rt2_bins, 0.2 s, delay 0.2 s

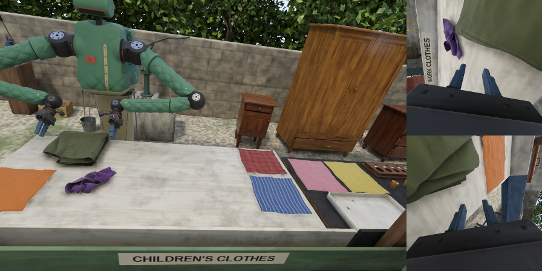R 526 -229 895, 77 -11 -63, 64 0 77, 37. L 510 159 894, 77 0 -64, -64 0 -77, 39. Base. Camera 1624 529 1565, -86 14 -48, 8 99 12

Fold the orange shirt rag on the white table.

0 155 121 138 131 147 129 162 158 123 140 128 146 128 164 128 128 128
